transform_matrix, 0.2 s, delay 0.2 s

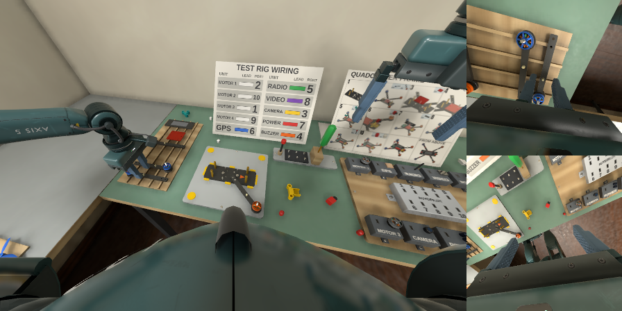R 330 -285 315, 0 -1 -100, -43 -90 1, 110. L 423 309 52, 1 0 -100, -98 21 -1, 32. Base. Head 0 48. Camera 108 0 476, 67 0 -74, 0 -100 0
right matrix: 0.905 -0.426 0.002 0.330 -0.426 -0.905 -0.008 -0.285 0.005 0.007 -1.000 0.315; gripper: 0.110
left matrix: -0.207 -0.978 0.007 0.423 -0.978 0.207 0.003 0.309 -0.004 -0.006 -1.000 0.052; gripper: 0.032
base: 0.000 0.000 0.000
head: 0.001 0.837

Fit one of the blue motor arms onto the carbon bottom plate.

right matrix: 0.905 -0.426 0.001 0.330 -0.426 -0.905 -0.008 -0.285 0.005 0.007 -1.000 0.315
left matrix: -0.206 -0.979 0.007 0.424 -0.979 0.206 0.003 0.309 -0.004 -0.007 -1.000 0.037
